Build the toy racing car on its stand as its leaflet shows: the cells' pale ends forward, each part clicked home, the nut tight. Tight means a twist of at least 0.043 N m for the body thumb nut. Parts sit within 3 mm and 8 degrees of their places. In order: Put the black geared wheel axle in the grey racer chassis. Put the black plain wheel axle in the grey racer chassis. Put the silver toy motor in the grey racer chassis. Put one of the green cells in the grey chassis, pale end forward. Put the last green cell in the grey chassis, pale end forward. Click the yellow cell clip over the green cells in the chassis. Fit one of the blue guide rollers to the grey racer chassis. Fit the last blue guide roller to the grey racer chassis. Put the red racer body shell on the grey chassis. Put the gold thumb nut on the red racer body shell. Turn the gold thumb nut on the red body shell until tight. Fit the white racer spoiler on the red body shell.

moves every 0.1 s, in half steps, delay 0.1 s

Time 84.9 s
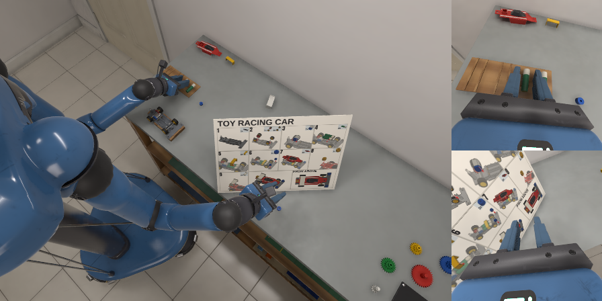C565 R540711316567557548558500419031e439727300 L454741448553556564577500436028e353727376

hold
hold
hold
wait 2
L500488500
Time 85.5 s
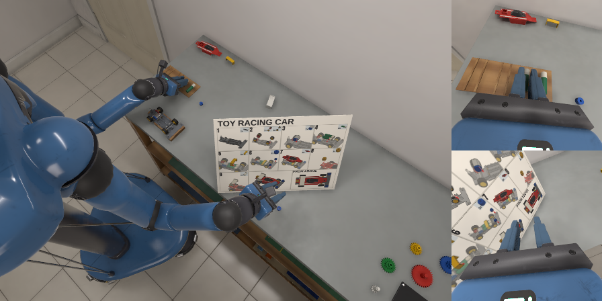C565 R540711316567557548558500419031e439727300 L454741448553556564577500436013e353727376

L499478498
L498474497506500494500
L497470495516498487500
L492464490523498480500
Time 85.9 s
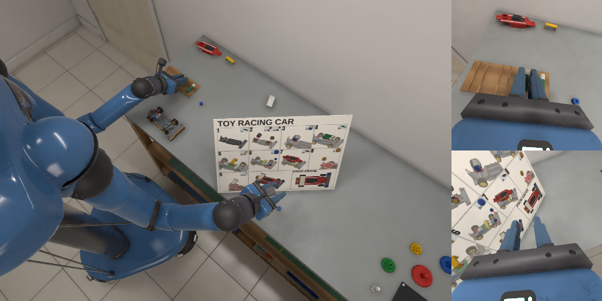C565 R540711316567557548558500419031e439727300 L454738448553555564577500436013e353727376

L486458483528500476500
L481456478529502475500
L479454475529504475500
L475452471529506475500
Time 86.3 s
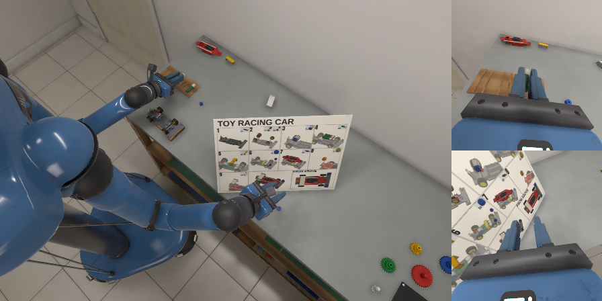C565 R540711316567557548558500419031e439727300 L451729445561531573577500436013e343728371

L469452469528510476500
L467456466527516478500
L466462464525520479500
L471476459520528482500
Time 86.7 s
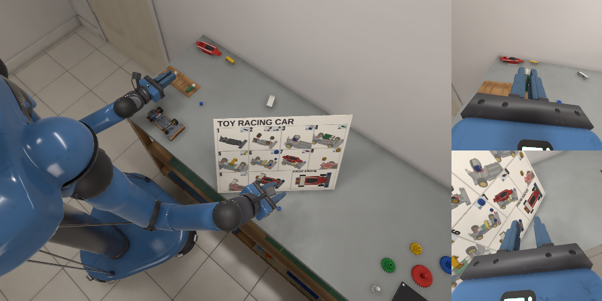C565 R540711316567557548558500419031e439727300 L445718438570504572572500430013e330727366

L474488457513532486500
L476496461508532489500
L480502463505532493500
L483504461504534495500
